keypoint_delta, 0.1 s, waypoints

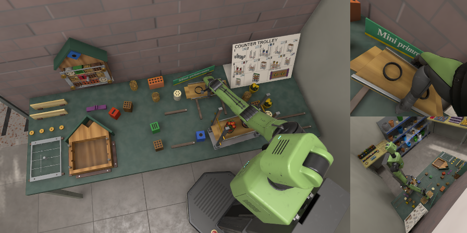R 195 1359 766, 0 100 0, -19 0 98, 96, tips 15 -24 117, 21 113 120, 4 107 125, -12 106 121. Base. Camera 1381, -1 92 38, 100 1 0

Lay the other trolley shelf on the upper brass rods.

R500499499500501501500499501t501540509i499475507m500487501r500492502 B500500501
